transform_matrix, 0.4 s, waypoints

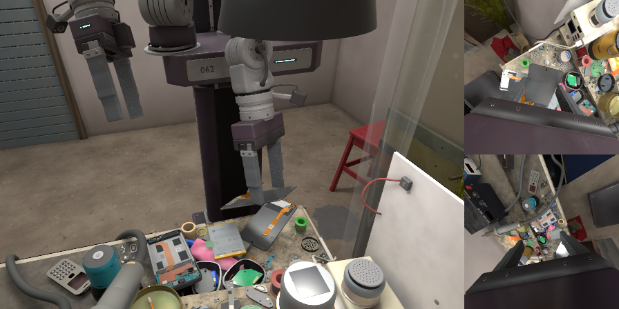R 398 -297 292, 42 11 -90, -90 22 -39, 88. L 461 -60 120, 32 5 -95, 64 -74 17, 72. Camera 909 -226 504, -83 18 -53, 24 97 -4
right matrix: -0.158 -0.895 0.417 0.398 -0.968 0.224 0.114 -0.297 -0.196 -0.385 -0.902 0.292; gripper: 0.088
left matrix: 0.696 0.645 0.316 0.461 0.665 -0.745 0.053 -0.060 0.269 0.173 -0.947 0.120; gripper: 0.072

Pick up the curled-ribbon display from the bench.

right matrix: 0.290 -0.904 0.313 0.391 -0.956 -0.290 0.048 -0.290 0.047 -0.313 -0.948 0.267
left matrix: 0.932 0.169 0.320 0.447 0.164 -0.986 0.043 -0.061 0.322 0.013 -0.947 0.097; gripper: 0.062
